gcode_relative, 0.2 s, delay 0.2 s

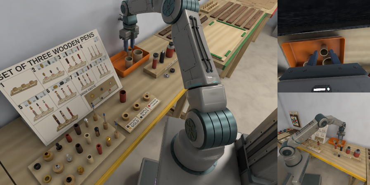R 446 -528 936, 0 0 -100, -44 -90 0, 41. Base. Camera 217 312 1495, 12 -67 -73, -97 -23 5

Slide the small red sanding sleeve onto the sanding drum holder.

G91 G1 X-5.4 Y30.5 Z41.5
